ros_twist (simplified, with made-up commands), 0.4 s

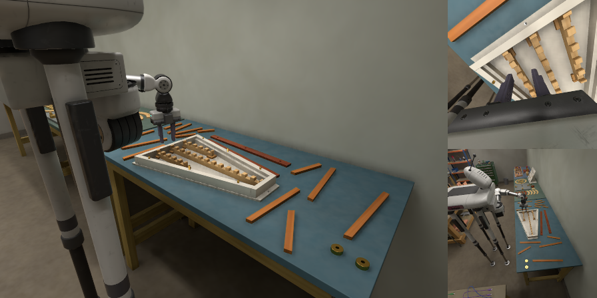R 546 224 100, 0 1 -100, 96 -29 0, 38. Base. Camera -29 -609 468, 68 62 -39, 67 -74 -1

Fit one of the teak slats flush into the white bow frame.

twist: {linear: {x: 0.056, y: 0.179, z: 0.003}, angular: {x: -0.01, y: 0.01, z: -1.28}}
gripper: {position: 0.038}
cmd_vel: {linear: {x: 0.000, y: 0.000}, angular: {z: 0.000}}
